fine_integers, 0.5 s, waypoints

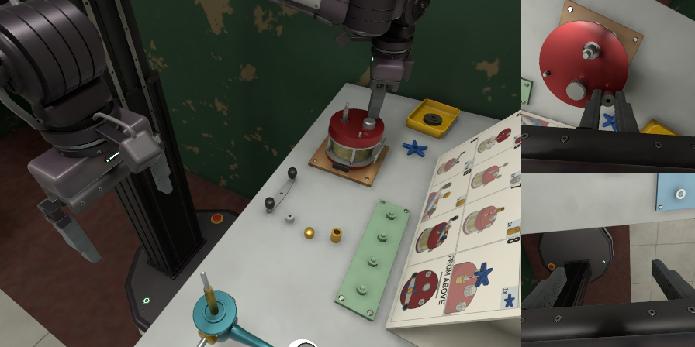R 209 -243 177, 0 0 -100, 0 -100 0, 110. L 383 235 111, 0 0 -100, -31 95 0, 16. Base. Camera 485 -369 489, -39 60 -70, 86 51 -3
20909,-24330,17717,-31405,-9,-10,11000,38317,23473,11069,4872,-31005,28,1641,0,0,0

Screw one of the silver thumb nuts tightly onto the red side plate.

20891,-24330,17720,-31414,-9,-20,11000,38313,23511,11023,-10113,-29749,19,32,1,6,2
